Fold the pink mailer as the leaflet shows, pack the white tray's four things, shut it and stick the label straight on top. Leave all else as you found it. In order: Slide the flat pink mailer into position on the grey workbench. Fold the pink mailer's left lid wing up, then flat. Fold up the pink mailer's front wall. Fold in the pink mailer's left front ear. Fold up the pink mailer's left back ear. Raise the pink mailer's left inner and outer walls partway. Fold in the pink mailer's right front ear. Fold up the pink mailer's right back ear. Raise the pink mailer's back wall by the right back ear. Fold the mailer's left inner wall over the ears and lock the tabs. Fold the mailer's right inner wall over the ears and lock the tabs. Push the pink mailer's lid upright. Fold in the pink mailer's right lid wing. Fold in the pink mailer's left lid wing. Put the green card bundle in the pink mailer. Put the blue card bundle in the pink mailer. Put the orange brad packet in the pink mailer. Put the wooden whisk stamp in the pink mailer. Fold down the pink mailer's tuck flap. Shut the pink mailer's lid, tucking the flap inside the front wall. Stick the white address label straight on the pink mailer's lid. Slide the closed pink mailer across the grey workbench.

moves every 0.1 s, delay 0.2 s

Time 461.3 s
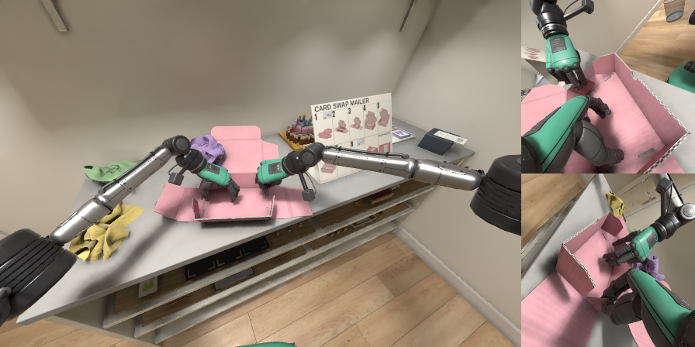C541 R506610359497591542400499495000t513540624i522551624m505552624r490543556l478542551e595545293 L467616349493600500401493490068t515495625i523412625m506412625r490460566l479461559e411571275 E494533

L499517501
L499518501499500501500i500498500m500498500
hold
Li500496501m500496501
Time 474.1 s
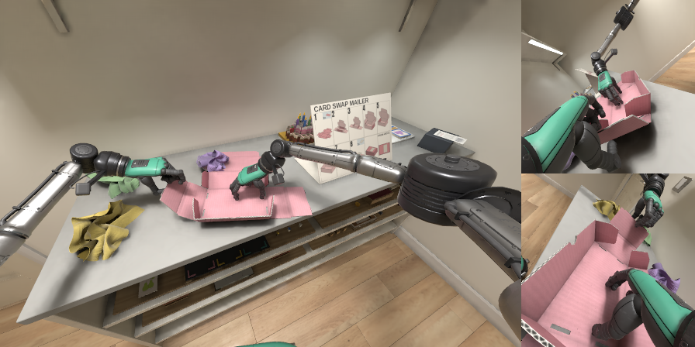C541 R490619355500600501400500501073t515503624i524590625m506592625r490540566l479539560e573550302 L432600347540591510411541478030t516484607i516422607m506456574r490460566l479461559e394572258 E494533

Rm499514502 L495472501498505510500
L498475501497507513500
L499477501497507515500
L499479501497507515500
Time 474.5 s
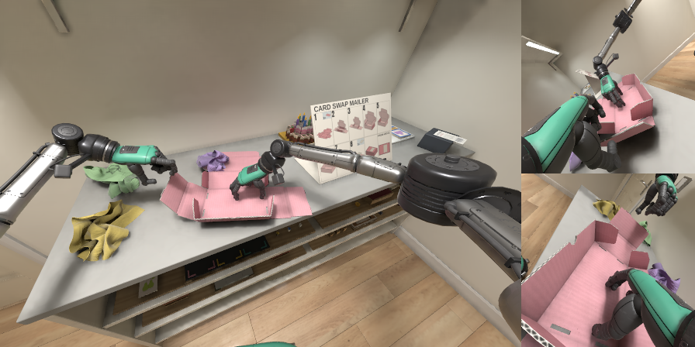C541 R490619355500600501400500502073t515503624i524590625m506592625r490540566l479539560e573550302 L429589346530595507407531482030t516484607i516422607m506456574r490460566l479461559e392565263 E494533

L499486502498505510500
Ri499500501 L498495503
L498501503
Ri499500500 L498502503499500500500
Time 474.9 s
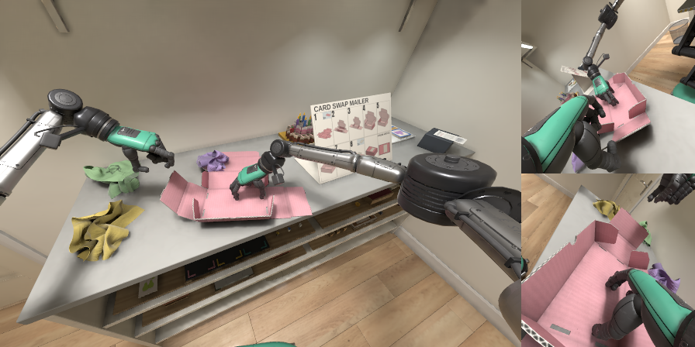C541 R490619355500600501400500501073t515503624i524590625m506591625r490540566l479539560e572550302 L429581345514599502402514490030t516484607i516422607m506456574r490460566l479461559e393560267 E494533

hold
Rm500513501
Lt500501502i500498504m500500502
Ri500501500m499513501 Lt502506510i501491512m500498516
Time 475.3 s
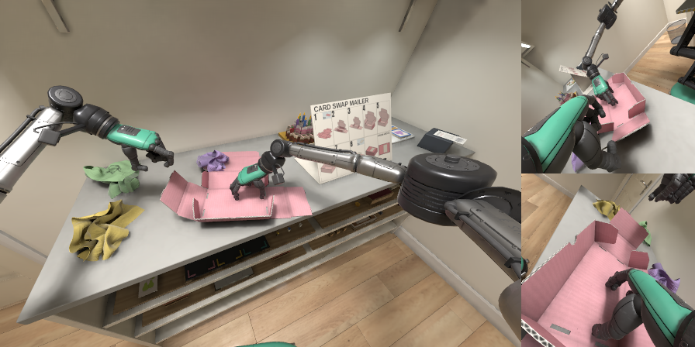C541 R490619355500600501400500502073t515503624i523590626m507591625r490540566l479539560e573550302 L428581345514599502401514490030t516484607i516422607m506456574r490460566l479461559e394560267 E494533

Lt502515515i502481516m499485536
Ri501501500 Lt499523513i504480512m499453545
Lt498520506i505487504m501442531
Lt500511501i506496501m502461512
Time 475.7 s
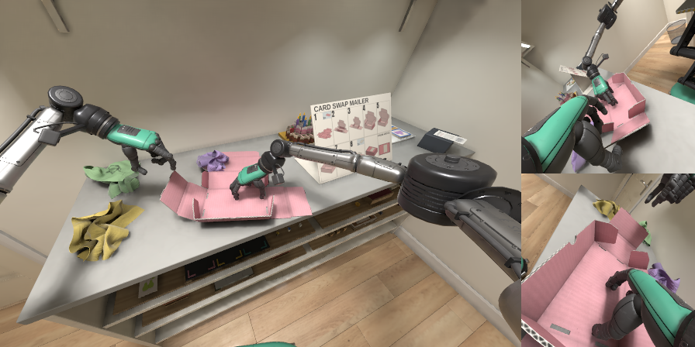C541 R490619355500600501400500502073t515503624i523590626m507592625r490540566l479539560e573550302 L429581345514599502401514490064t517500623i518402625m505439613r490460566l479461559e394560267 E494533

Lt499505499i504496499m501479501
Rm498512502
hold
hold
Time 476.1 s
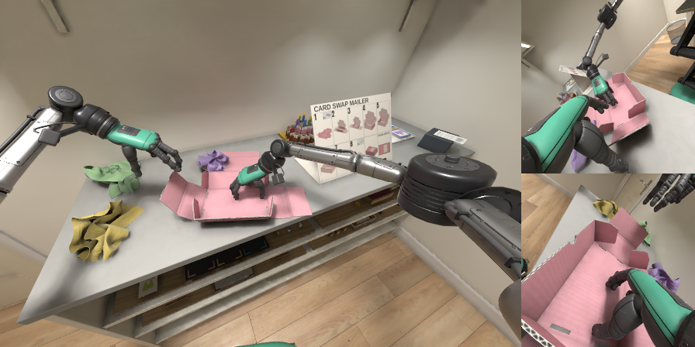C541 R490619355500600501400500502074t515503624i523591625m507592625r490540566l479539560e573550302 L429581345514599502401514490096t516512623i523397625m506395625r490460566l479461559e394560267 E494533

Rm498511502
R500512499 Lt500490502i500503500m500505500
R501501499 Li500508500m500511500
R500488499 L499502502i500507499m500512500
R499475500 Lt500496500m500505500
R499464500m501495499 Lt500497500m500503500
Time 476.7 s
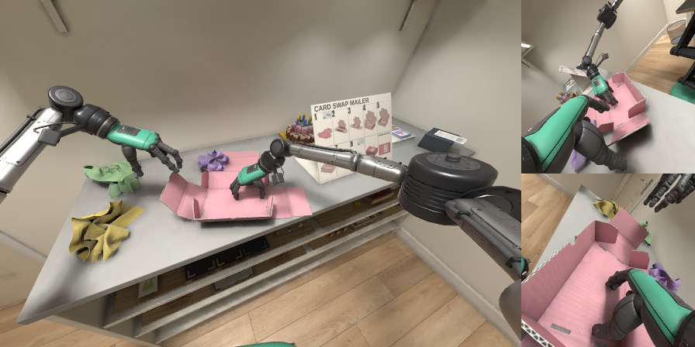C541 R491618354502600500400502501077t515503624i524591626m505598627r490540566l479539560e573549301 L429581345514599501401514490085t515504625i523405627m506402625r490460566l479461559e394560266 E494533

R501461499499501499500m501490498e504479501 Lt500499500i500501500
R503466500497504501500m501491498e505482501 Lt500490501i500506501m500507500r500500498l500500499
R505477503493510503500m501495499 Lt499500500i501500500m500501500r501500500l500500501e498497499
R507486505490514504500 Lt499501499m500499500l500500501
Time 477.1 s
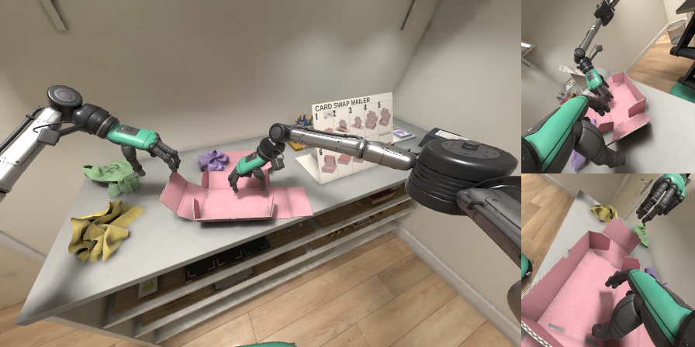C541 R491604354504600500400504502075t515503624i524591626m506594626r490540566l479539560e575541302 L429581345514599501401514490078t516500625i523408625m506407625r490460566l479461559e394560266 E494533

R507490506490516505500m500499500 Lr500500501
R507494505490516505500
R507495505490516505500
R508494505490516504500 L507503500500500502500
